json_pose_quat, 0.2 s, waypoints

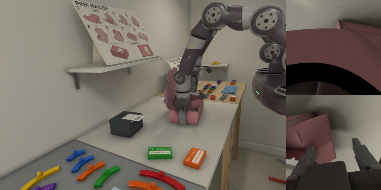R 439 -188 888, 2 33 -94, -3 -94 -33, 80. L 452 90 815, 0 0 -100, -4 -100 0, 14. Base. Camera 300 878 1181, 40 -88 -27, -92 -39 -8
{"right": {"position": [0.439, -0.188, 0.888], "rotation": [0.167, -0.986, 0.019, -0.009], "gripper": 0.080}, "left": {"position": [0.452, 0.090, 0.815], "rotation": [0.001, 1.000, -0.018, 0.001], "gripper": 0.014}, "base": [0.000, 0.000, 0.000]}

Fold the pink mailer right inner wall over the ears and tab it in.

{"right": {"position": [0.441, -0.156, 0.893], "rotation": [0.149, -0.989, 0.019, -0.005], "gripper": 0.085}, "left": {"position": [0.451, 0.090, 0.807], "rotation": [-0.001, 1.000, -0.018, 0.000], "gripper": 0.010}}
